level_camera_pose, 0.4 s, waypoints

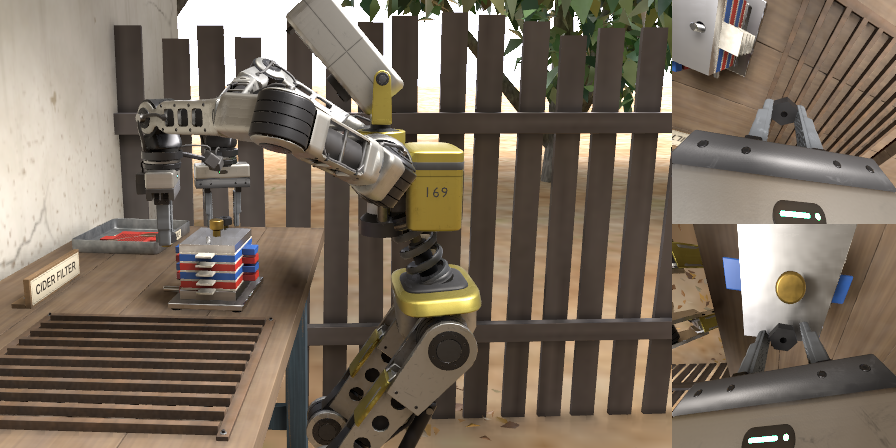R -236 314 1486, 0 100 0, -97 0 -25, 44. L -300 290 1243, 0 100 0, 12 0 -99, 30. Base. Camera 461, 0 21 98, 100 0 0
R441578621500600500403500475044 L425573561500600500512500401030 B500500500

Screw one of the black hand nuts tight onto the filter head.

R441578622500600500435500424044 L425573561500600500512500401000
